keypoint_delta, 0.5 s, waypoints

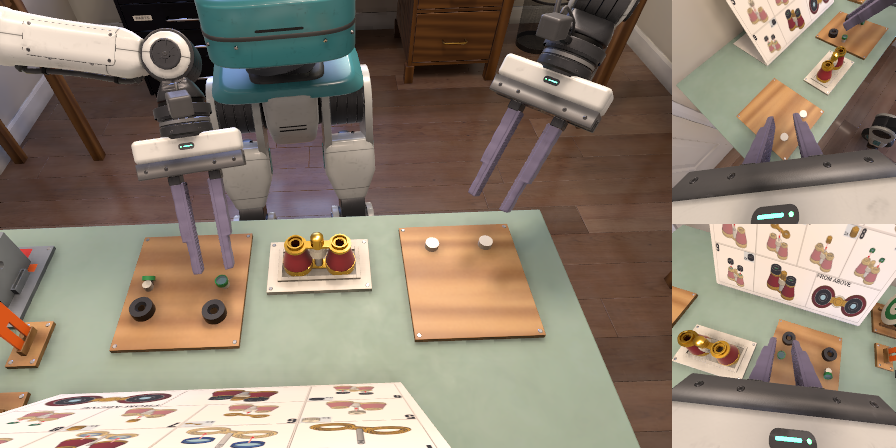R -178 487 351, 12 76 -64, -98 0 -20, 29. L 196 441 419, -41 79 -46, -75 0 66, 34. Base. Camera 559, -2 76 65, 100 3 0

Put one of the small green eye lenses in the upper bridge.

R501534501499501500499501500 L500500500
